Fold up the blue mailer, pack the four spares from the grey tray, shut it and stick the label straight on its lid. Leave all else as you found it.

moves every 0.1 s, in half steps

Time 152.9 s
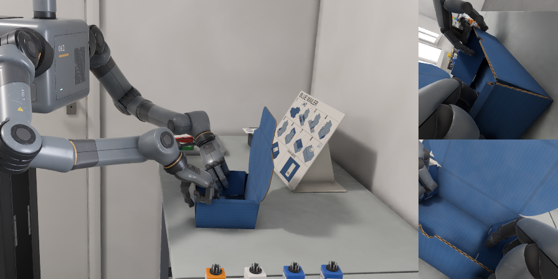C516 R501634572503599516600496506026t523529622i528597624m506545574r487541567e403580509 L517639626547588498489508599018t517471624i525436623m506438623r486457554e432593712

Rt500501500 Li500499501
L509506498501500502500t501486497
Rt500502500
Lt501488497
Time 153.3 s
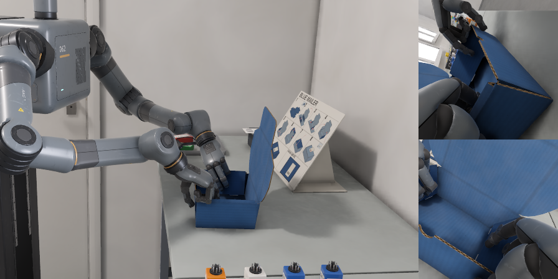C516 R501634572503599516600496506026t523529622i528597624m506544573r487540566e403580509 L517639626547588500489506599019t516470624i525435624m506437623r486457555e432593712

Rt500501500 Li500501499
hold
L505510496
L506516498
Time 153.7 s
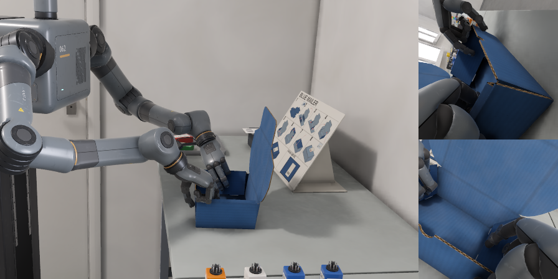C516 R501634572503599516600496505025t523529622i528597624m506544574r487540566e403580509 L517639626548588499489507599019t516471624i525435623m506437623r486457555e432593713

L506522498
L506526498m500501500
L504532499
L504538499498500504500
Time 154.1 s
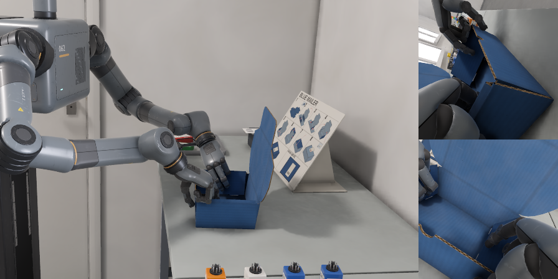C516 R501634572503599516600496506025t523529622i528597624m506544574r487541567e403580509 L518639626549587499489508599019t517471624i525435623m506437623r486457555e432593712

L504542499
R498532504 L503544500
L503544500
L503546500
